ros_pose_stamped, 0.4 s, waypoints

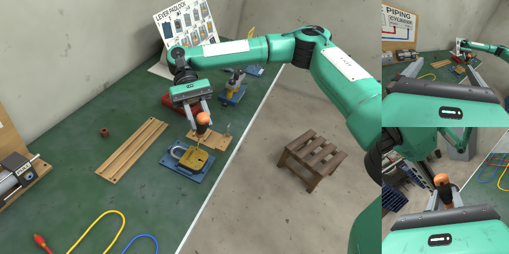R 455 -382 202, -50 79 -37, 86 48 -14, 32. L 506 68 316, 42 -90 -7, -89 -43 15, 110. Base. Camera 410 115 675, 10 -71 -70, -98 -21 7
right_pose: {position: {x: 0.4551, y: -0.3819, z: 0.2018}, orientation: {x: -0.453, y: -0.691, z: -0.232, w: 0.512}}
right_gripper: {position: 0.0320}
left_pose: {position: {x: 0.5063, y: 0.0684, z: 0.3156}, orientation: {x: 0.645, y: -0.346, z: 0.545, w: 0.408}}
left_gripper: {position: 0.1100}
base: {forward: 0.0000, left: 0.0000, turn_left: 0.000}

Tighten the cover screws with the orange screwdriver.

right_pose: {position: {x: 0.4564, y: -0.3819, z: 0.2016}, orientation: {x: -0.413, y: -0.717, z: -0.200, w: 0.525}}
right_gripper: {position: 0.0000}
left_pose: {position: {x: 0.5065, y: 0.0686, z: 0.3156}, orientation: {x: 0.644, y: -0.347, z: 0.546, w: 0.409}}
